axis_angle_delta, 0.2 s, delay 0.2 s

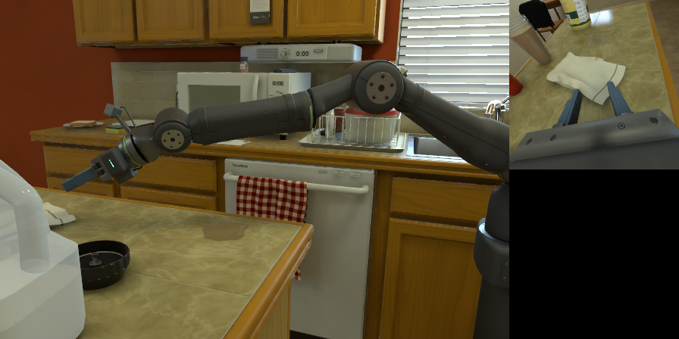R 897 428 1004, 83 31 -46, 34 -94 0, 49. Camera 285 1037 1223, 34 -91 -24, -93 -35 0

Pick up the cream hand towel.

position: 3.3 0.9 -5.6; rotation: -0.90 0.42 -0.11 0.1; gripper: 4.2
